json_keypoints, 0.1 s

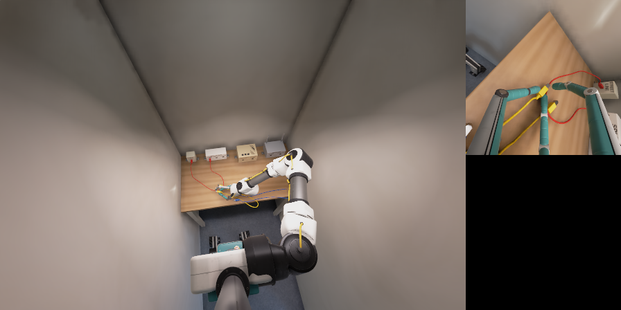R 456 26 17, 27 67 -69, 93 0 36, 22, tips 0 -14 200, 25 15 200, -7 6 198. Base. Camera 42 -16 1225, 50 -7 -86, -14 -99 0
{"arm": {"points": [424.3, -54.6, 100.6, 437.0, 25.7, 9.9, 475.8, 25.8, 25.0], "thumb": [0.0, -14.0, 200.3], "index": [24.6, 14.6, 199.7], "middle": [-6.7, 6.3, 198.2]}, "base": [0.0, 0.0, 0.000]}

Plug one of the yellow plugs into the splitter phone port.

{"arm": {"points": [424.5, -54.5, 104.6, 440.3, 25.8, 15.1, 472.8, 25.9, 27.7], "thumb": [0.0, -11.8, 199.3], "index": [13.7, 8.4, 199.7], "middle": [-10.6, 6.4, 199.1]}, "base": [0.1, -0.1, 0.000]}
